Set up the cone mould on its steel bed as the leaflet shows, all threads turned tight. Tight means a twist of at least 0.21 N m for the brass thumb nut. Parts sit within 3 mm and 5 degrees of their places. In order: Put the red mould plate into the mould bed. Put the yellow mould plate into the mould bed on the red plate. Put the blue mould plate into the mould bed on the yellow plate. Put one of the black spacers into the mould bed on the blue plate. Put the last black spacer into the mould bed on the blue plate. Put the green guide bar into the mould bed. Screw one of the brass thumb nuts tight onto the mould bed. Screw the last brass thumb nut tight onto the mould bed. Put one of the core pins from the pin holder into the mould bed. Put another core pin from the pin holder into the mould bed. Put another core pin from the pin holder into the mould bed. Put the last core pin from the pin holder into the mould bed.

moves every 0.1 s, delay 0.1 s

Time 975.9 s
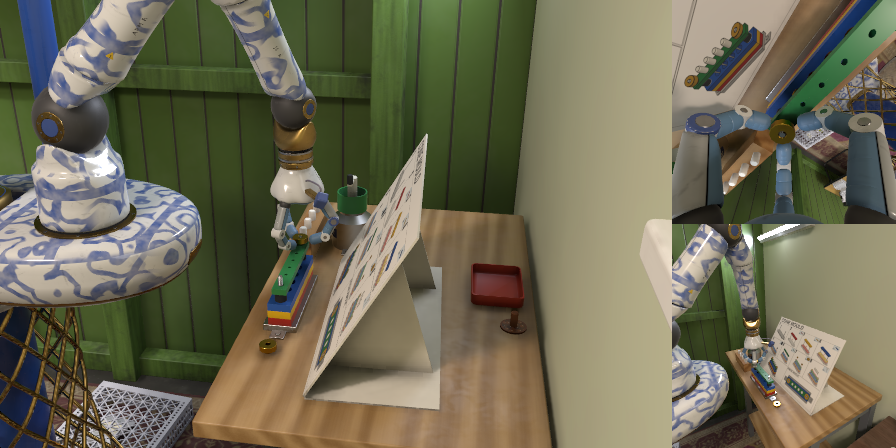C525 R484646549502600500402502481033t500475633i521512632m479512632e450516515

R500500500499448500500i491495500m509495500
R499500500499468500500t500499500i496497500m504498500
R499500499500489500500t500500499i499499499m502500499
R500501500t500504497i496497496m505498496
Rt500507496i493495494m508496494
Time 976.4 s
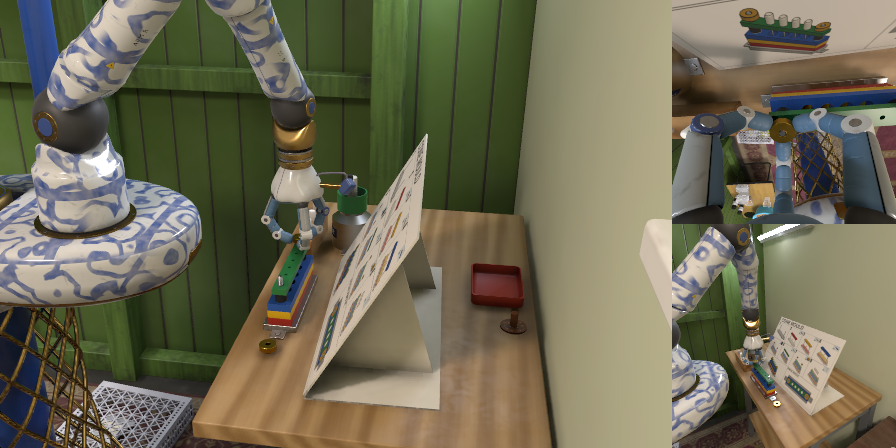C525 R483646549502600500430501428024t500478633i516510633m483509633e451519510

R500500500500504500500t500507496i492495494m509496494
R500499500500523500500t500506497m508496495
R500499500501544500500
R500499500501554500500m507495495
R500499500501557500500
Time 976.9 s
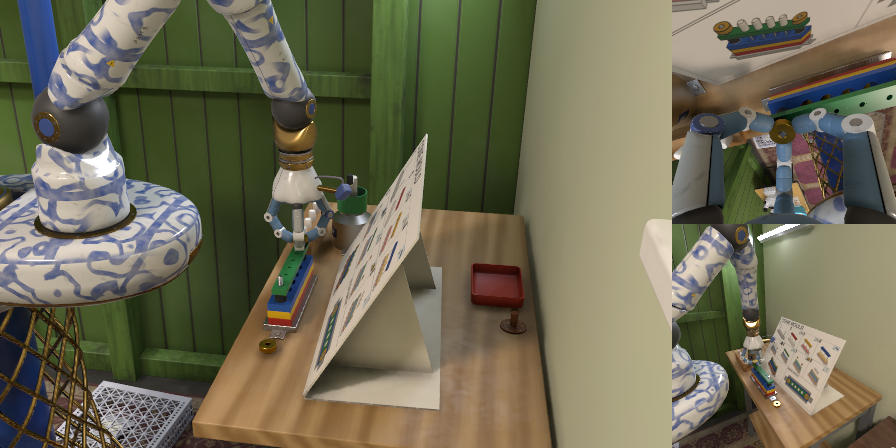C525 R483646549502600500406502465022t500479632i516509632m484509632e450517515

R500499500501556500500
R500499499501556500500
R501499499501556500500
R500499499501556500500
R500499499501556500500
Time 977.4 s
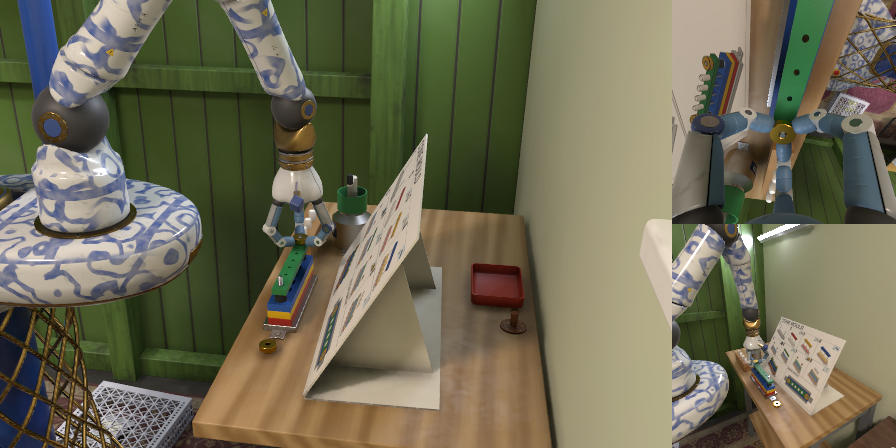C525 R483647549502600500423501564022t500480632i516510632m484509632e448514525

R500499499501556500500
R500499499501556500500
R500499499501556500500
R500499499501556500500
R500499499502556500500i493494496m508494494
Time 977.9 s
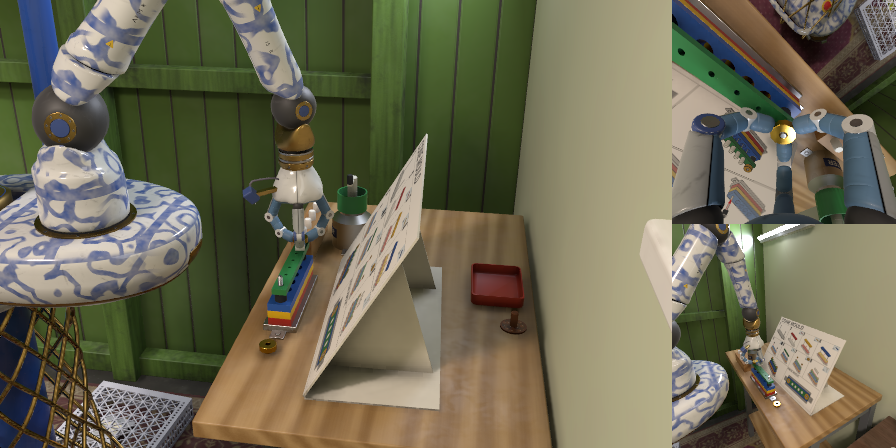C525 R484647549502600500516500599022t500480632i516510632m484510632e446512534

R499499499502556501500
R499499499501557501500
R499499499501557500500
R499499499501556500500
R499499499501556500500
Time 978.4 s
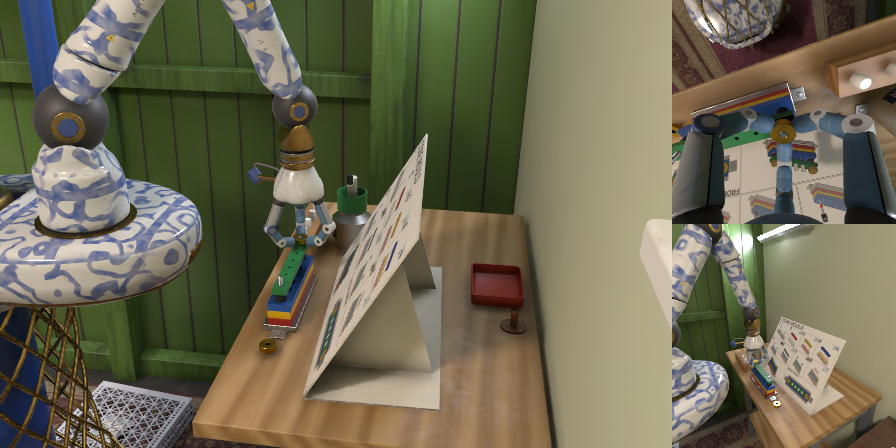C525 R484647549502600500594498535022t500480632i517509632m484510632e444512541

R499499500501556500500
R499499500502556500500
R499499500502556500500e495502518
R499499500501555501500
R499499501501555501500
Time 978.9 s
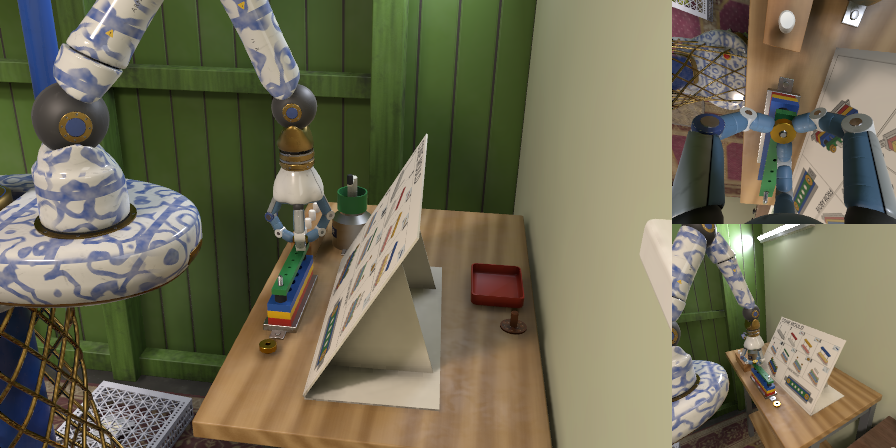C525 R484647549502600501577499436022t500480632i517509632m484510632e442513550

R499499501501556500500
R499499501501556500500
R499499501501556500500i491495494m507493495
R500499501501556500500
R500499501501556501500
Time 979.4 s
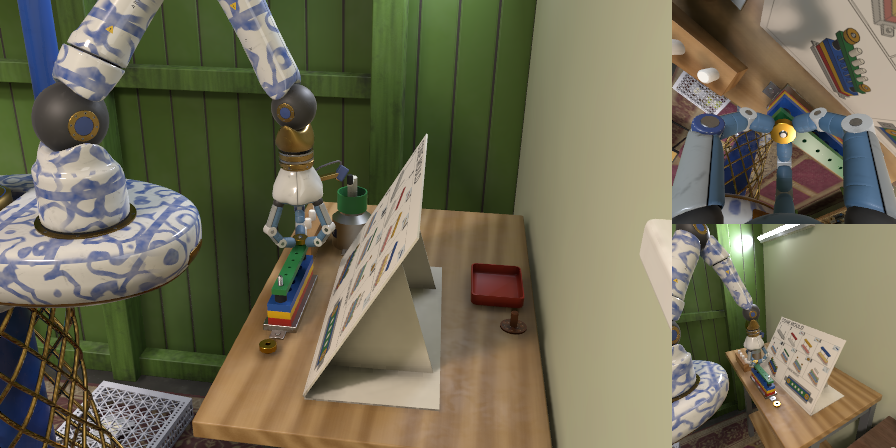C525 R484647549502600501494501400022t500480632i516509632m484509632e440515557

R500499501501555501500
R500499501501556501500
R500499501501556500500
R500499501500555500500
R501499501501555501500t500503498i494496496m506495496
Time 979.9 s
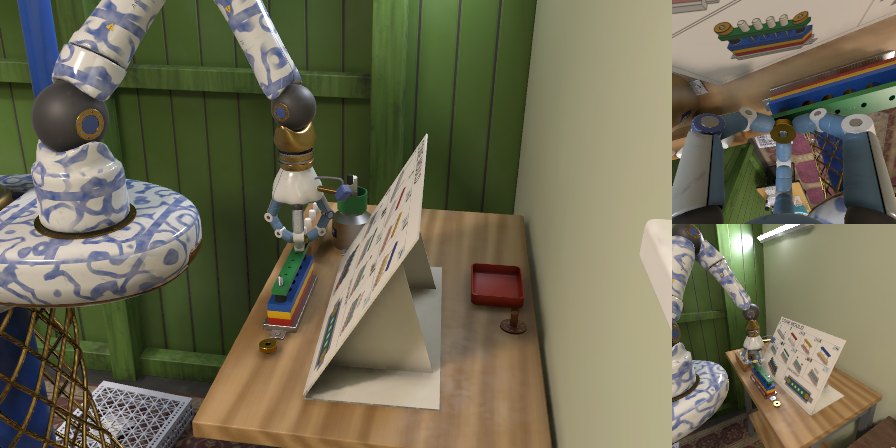C525 R483647549502600501406502465022t500480632i516510632m484509632e437519569

R501499501501556501500t500501500i498498499m502498499e495513523
R501499501501552501500t500499500i500501500m499500500
R501499501500533500500t500499500i501501500m499500500
R500500500t500498499i500501499m498501499
Rt500497500i500501499m497501500
